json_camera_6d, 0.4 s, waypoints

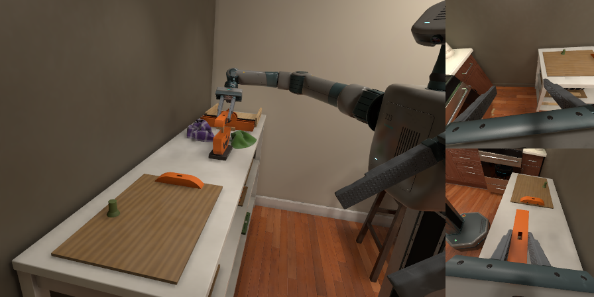R 4 -148 1315, -20 86 -46, -98 -13 18, 40. L 157 87 293, -82 52 24, 6 -35 93, 128. Base. Camera 1356, 6 -94 -34
{"right": {"position": [0.004, -0.148, 1.315], "rotation": [-0.094, -0.488, -0.868, -0.975, -0.129, 0.179], "gripper": 0.040}, "left": {"position": [0.157, 0.087, 0.293], "rotation": [-0.567, -0.781, -0.260, 0.057, -0.352, 0.934], "gripper": 0.128}, "base": [0.000, 0.000, 0.000]}

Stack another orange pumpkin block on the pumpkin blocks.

{"right": {"position": [0.003, -0.116, 1.328], "rotation": [-0.096, -0.487, -0.868, -0.976, -0.127, 0.179], "gripper": 0.029}, "left": {"position": [0.158, 0.087, 0.293], "rotation": [-0.566, -0.782, -0.261, 0.057, -0.352, 0.934], "gripper": 0.128}, "base": [0.000, 0.000, 0.000]}
